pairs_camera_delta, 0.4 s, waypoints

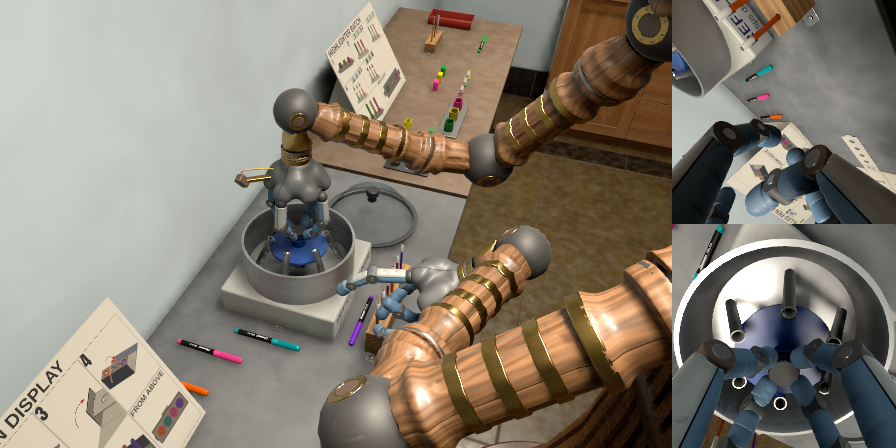R -80 9 1299, -2 76 65, 50 -55 67, 25, tips 0 -22 179, 22 0 178, 0 23 178, -23 0 178. L 83 170 1079, -71 45 55, 69 62 37, 47, tips 0 -31 133, 17 0 179, 0 -97 179, -17 0 179. Base. Camera 1829, 2 -76 -65

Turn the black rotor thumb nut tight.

R: position x=+0 y=+0 z=+0 rotation rx=+0.2 ry=-4.7 rz=-4.4 grip=+1 thumb thumb_x=+0 thumb_y=-1 thumb_z=+0 index index_x=+1 index_y=+0 index_z=+0 middle middle_x=+0 middle_y=+1 middle_z=+0 ring ring_x=-1 ring_y=+0 ring_z=+0 | L: position x=+0 y=+0 z=+0 grip=+1 thumb thumb_x=+0 thumb_y=+0 thumb_z=+0 index index_x=+0 index_y=+0 index_z=+0 middle middle_x=+0 middle_y=+0 middle_z=+0 ring ring_x=+0 ring_y=+0 ring_z=+0 | base forward=+0 left=+0 turn_left=+0.0
